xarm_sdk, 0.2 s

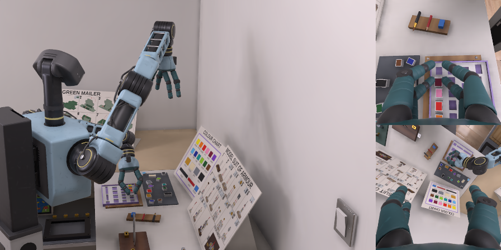R 472 -32 464, 0 0 -100, 0 100 0, 112, tips 19 -66 131, 19 66 131, -19 66 131, -19 -66 131. L 387 58 48, -21 -54 -82, -87 48 -9, 11, tips 19 14 131, 19 -13 131, -19 -14 131, -19 14 131. Base. Camera -627 -1516 931, 60 73 -31, 78 -63 2
right.set_servo_cartesian([472.4, -32.4, 463.6, -179.9, -0.1, -180.0])
right.set_gripper_position(850)
right.move_thumb(18.6, -65.9, 131.1)
right.move_index(18.6, 65.7, 131.2)
right.move_middle(-18.6, 65.7, 131.2)
right.move_ring(-18.6, -65.8, 131.2)
left.set_servo_cartesian([386.8, 58.3, 47.8, -173.8, -34.9, -122.4])
left.set_gripper_position(84)
left.move_thumb(18.6, 13.7, 131.1)
left.move_index(18.6, -13.5, 131.2)
left.move_middle(-18.6, -14.3, 131.4)
left.move_ring(-18.6, 14.4, 131.4)
base.move(0.0, 0.0, 0.0)

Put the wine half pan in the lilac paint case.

right.set_servo_cartesian([472.3, -32.3, 463.8, -179.9, -0.1, -180.0])
right.move_thumb(18.6, -65.8, 131.2)
right.move_ring(-18.6, -65.7, 131.2)
left.set_servo_cartesian([387.0, 58.4, 40.3, -173.9, -34.9, -122.9])
left.set_gripper_position(85)
left.move_thumb(18.6, 13.9, 131.2)
left.move_index(18.6, -13.7, 131.5)
left.move_middle(-18.6, -9.5, 130.0)
left.move_ring(-18.6, 9.4, 130.0)
base.move(-0.1, 0.1, 0.0)
